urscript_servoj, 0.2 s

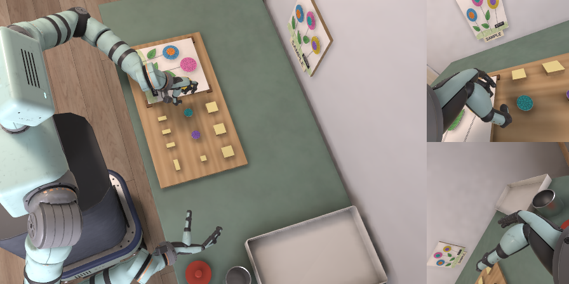R joints -27 25 16 137 56 -33 105, 370 -328 202, 73 68 5, 64 -67 -38, 81, tips 13 -10 103, 18 89 104, 3 90 105. L joints 43 42 -57 108 39 -84 124, 502 107 54, 15 -34 -93, -94 -35 -2, 28, tips 13 -11 90, 13 -67 91, 5 -36 62. Torso joints 279. Base. Camera 181 -541 1465, 22 31 -92, 92 -39 9
servoj([-0.4750, 0.4350, 0.2850, 2.3893, 0.9829, -0.5839, 1.8274]) # right
rq_move(0) # right
set_thumb([0.013, -0.010, 0.103]) # right
set_index([0.018, 0.089, 0.104]) # right
set_middle([0.003, 0.090, 0.105]) # right
servoj([0.7466, 0.7306, -0.9900, 1.8930, 0.6834, -1.4658, 2.1605]) # left
rq_move(166) # left
set_thumb([0.013, -0.011, 0.090]) # left
set_index([0.013, -0.067, 0.091]) # left
set_middle([0.005, -0.036, 0.062]) # left
set_torso([0.279])
set_base([0.000, 0.000, 0.0000])

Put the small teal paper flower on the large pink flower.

servoj([-0.4751, 0.4350, 0.2841, 2.3886, 0.9829, -0.5828, 1.8261]) # right
servoj([0.7304, 0.6466, -1.0001, 1.8696, 0.6324, -1.4766, 2.1980]) # left
rq_move(165) # left
set_middle([0.005, -0.037, 0.062]) # left
